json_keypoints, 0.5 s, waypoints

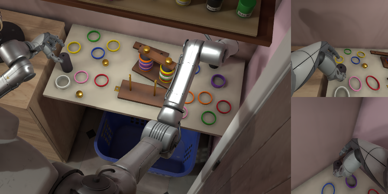R 866 -309 157, 34 36 -87, 74 -67 1, 38, tips 13 14 134, 16 88 135, 7 47 80, -11 43 72. L 580 242 123, 28 -50 -82, -86 -51 1, 38, tips 12 -13 134, 17 -88 135, 6 -47 80, -11 -43 71. Base. Camera 13 -385 1287, 41 18 -89, 44 -90 2
{"right": {"points": [824.7, -352.6, 261.5, 844.3, -290.0, 157.0, 886.9, -328.9, 157.6], "thumb": [12.5, 13.6, 133.9], "index": [16.2, 88.3, 135.3], "middle": [6.6, 46.7, 80.5], "ring": [-10.8, 43.4, 71.6]}, "left": {"points": [546.7, 301.7, 221.9, 555.3, 227.3, 123.7, 605.3, 256.6, 123.0], "thumb": [12.5, -13.4, 133.9], "index": [16.5, -88.0, 135.4], "middle": [6.3, -47.0, 80.1], "ring": [-10.8, -43.3, 71.5]}, "base": [0.0, 0.0, 0.000]}

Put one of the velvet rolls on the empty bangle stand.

{"right": {"points": [834.2, -365.4, 221.0, 866.5, -297.8, 122.8, 904.1, -342.5, 121.8], "thumb": [12.6, 12.8, 134.4], "index": [16.5, 89.0, 135.5], "middle": [6.6, 47.2, 80.5], "ring": [-10.8, 43.7, 71.5]}, "left": {"points": [546.4, 301.9, 222.1, 554.9, 227.4, 124.0, 604.9, 256.6, 123.2], "thumb": [12.3, -13.5, 133.9], "index": [16.7, -88.2, 135.5], "middle": [6.3, -47.0, 80.2], "ring": [-10.8, -43.3, 70.9]}, "base": [0.0, 0.1, 0.000]}
